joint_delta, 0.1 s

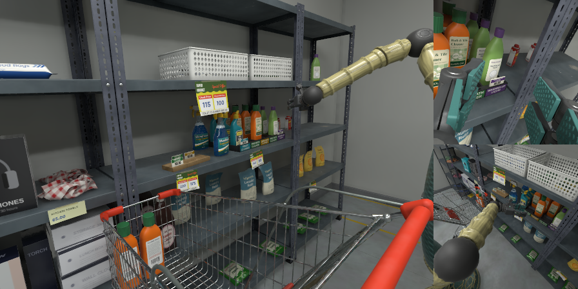R joints 155 28 29 114 -122 -80 117, 800 -338 629, 70 -68 -22, -70 -71 0, 57. Torso joints 519. Base. Camera 162 954 709, 68 -70 -21, -72 -69 -4

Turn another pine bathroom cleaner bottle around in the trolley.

R523504504533532466504500 B500500500
